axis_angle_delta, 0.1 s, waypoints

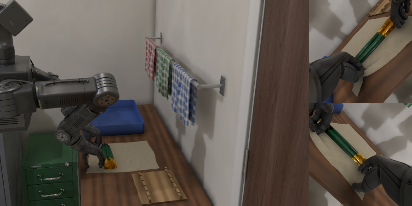R 352 -32 16, 7 0 -100, 100 2 7, 37, tips 13 15 104, 18 64 105, 3 64 105, -11 64 102, -23 66 92. L 373 144 12, 0 0 -100, -98 21 0, 0, tips 13 -42 100, 19 -48 105, 4 -47 105, -10 -42 102, -23 -44 92. Base. Camera 205 -1436 781, 26 91 -33, 96 -27 2

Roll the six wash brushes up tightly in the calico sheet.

right position: 0.1 0.1 -0.5; gripper: 3.7; thumb: 0.0 0.0 0.0; index: 0.0 0.0 0.0; middle: 0.0 0.0 0.0; ring: 0.0 0.0 0.0; little: 0.0 0.0 0.0
left position: -0.1 0.0 -0.3; rotation: -0.36 0.46 -0.81 0.6; thumb: 0.5 -2.5 -1.7; index: -0.2 2.1 -1.0; middle: 0.0 1.0 -0.5; ring: 0.0 0.0 0.0; little: 0.0 0.0 0.0
base: 0.0 0.0 0.0
